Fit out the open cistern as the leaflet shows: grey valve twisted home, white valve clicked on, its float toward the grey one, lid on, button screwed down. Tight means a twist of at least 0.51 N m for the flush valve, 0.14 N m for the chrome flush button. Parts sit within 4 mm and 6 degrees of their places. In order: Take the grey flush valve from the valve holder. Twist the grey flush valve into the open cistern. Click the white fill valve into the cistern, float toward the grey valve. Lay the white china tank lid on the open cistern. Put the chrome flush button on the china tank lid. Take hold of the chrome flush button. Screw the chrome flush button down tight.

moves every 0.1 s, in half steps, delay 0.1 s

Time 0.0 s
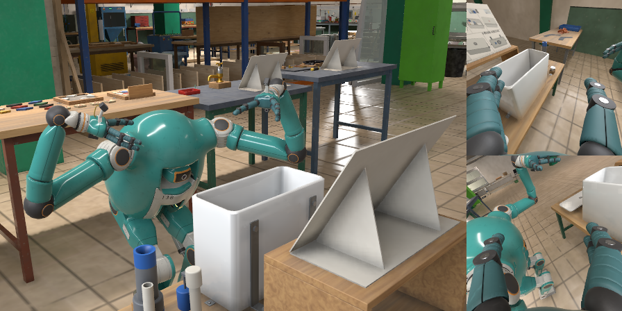C516 R417593638587532538529529409126t500425646i512574647m488574647e343645616 L520583658463524410407500538126t500575645i512426647m488426647e562639729

hold
R500498500 L500498500
R499490501e507492496 L499490501e503484514
R499480501e511484494 L499480501e504470527
R499472501e510476496 L499470501e503462528
R500464500e508468497 L499464501e500458523
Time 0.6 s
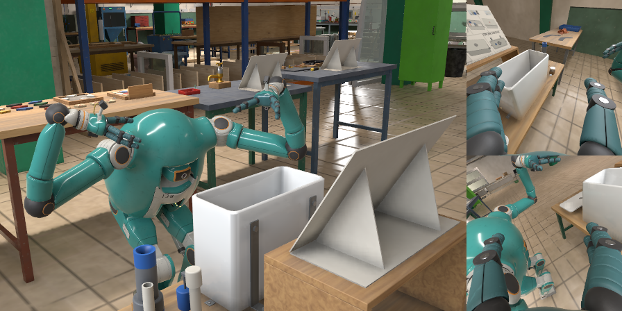C516 R417591638587532538529529409126t500425646i512574647m488574647e344643615 L520580658464524410407500537126t500575645i512426647m488426647e563635732

R500456500e508458497 L499456501e499450521
R500450500499500499500e507452496 L500448500499500499500e500442520
R500452500e506456497 L500452500e500448517
R500456500e504456499 L499456501e499452513
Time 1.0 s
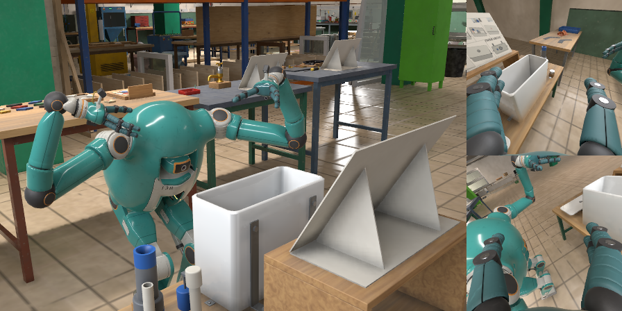C516 R417581638587532538530528409126t500425646i512574647m488574647e345634614 L520570659464524410407500537126t500575645i512426647m488426647e563624736

R500458500e504458499 L500458500e499454513
R500462500e503464500 L500462500e497458511
R500462500e503462500 L500460500e497458511
R500460500e504460499 L500458500e499454510
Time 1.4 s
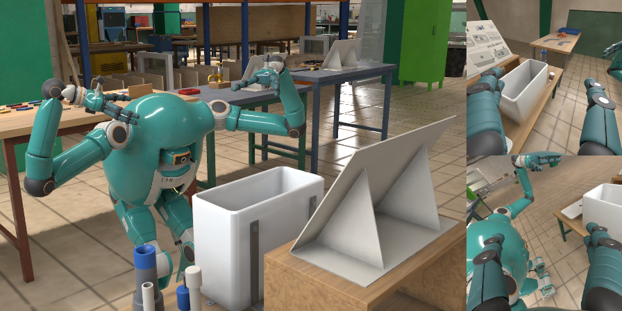C516 R417572639587532538530528409126t500425646i512574647m488574647e346625614 L520561659464524410407501537126t500575645i512426647m488426647e563613739

R499462501e504464499 L500462500e497460508
R499464501e504466501 L499466501e497462508
R500460500e503460500 L499460501e496458510
R500458500e501460501 L499458501e496454510
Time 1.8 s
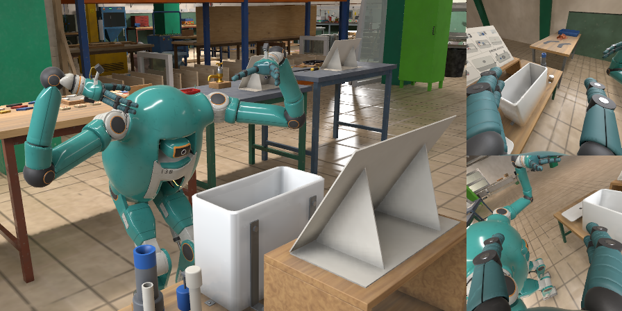C516 R417563639587532538530528409126t500425646i512574647m488574647e347617614 L520552659464523410407500537126t500575645i512426647m488426647e562604741

R500458500e503458503 L500456500e496454510
R500456500e504458501 L500454500e496452513
R499458501e503460503 L499458501e494454514
R499458501499500499500e504460504 L499458501499500499500e494454514
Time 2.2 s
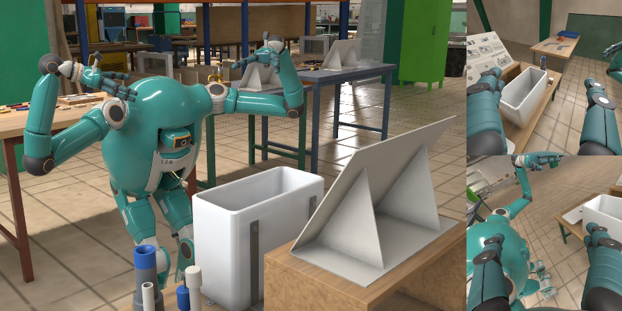C516 R417554639587532538530528409126t500425646i512574647m488574647e348607614 L520542659464523410407501537126t500575645i512426647m488426647e561593743

R499458501e504460504 L499456501e493454513
R499458501e503458506 L499458501e493454513
R500460500e501460507 L499460501e492454514
R499458501e503458508 L499456501e490452516
